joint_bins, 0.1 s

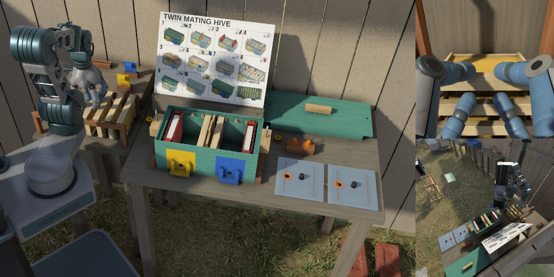R joints -42 1 -20 146 0 54 46, 331 240 124, 0 0 -100, 100 -8 0, 38, tips 0 -28 158, 28 0 157, 0 29 158, -29 0 158. Torso joints 575. Base. Camera -160 -1023 1223, 45 54 -70, 78 -62 2

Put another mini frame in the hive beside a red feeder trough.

128 128 128 128 128 128 128 43 128 129 128 131 128 128 128 127 128 128 128 128 128 128 128 128
